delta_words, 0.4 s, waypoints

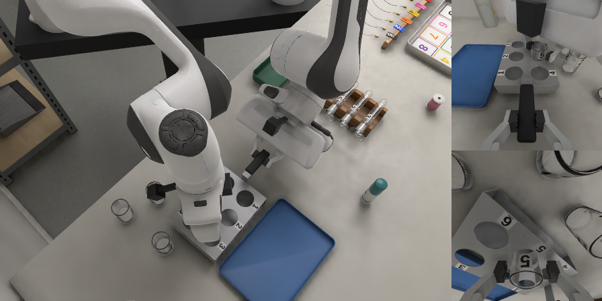R -30 732 261, 9 100 1, -9 0 100, 50. L 86 729 353, -57 47 -68, -77 0 64, 20. Camera 1589, 1 89 45, 100 -1 0

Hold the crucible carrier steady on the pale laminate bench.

R left 33 up 43 away 4 tipaway 0 L right 0 tipaway 0 close 20
